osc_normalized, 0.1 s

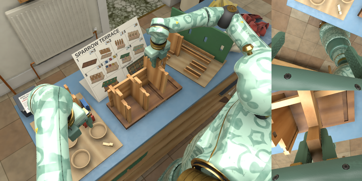R 480 -142 246, 0 -1 -100, -17 -99 1, 16. L 402 360 402, 0 0 -100, 0 -100 0, 110. Base. Camera 111 406 1005, 37 -41 -83, -74 -67 0

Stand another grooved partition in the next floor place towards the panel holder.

[-0.003, 0.000, -0.031, 0.000, 0.000, 0.000, 0.99, 0.000, 0.000, 0.000, 0.000, 0.000, 0.000, -1.00, 0.000, 0.000, 0.000]
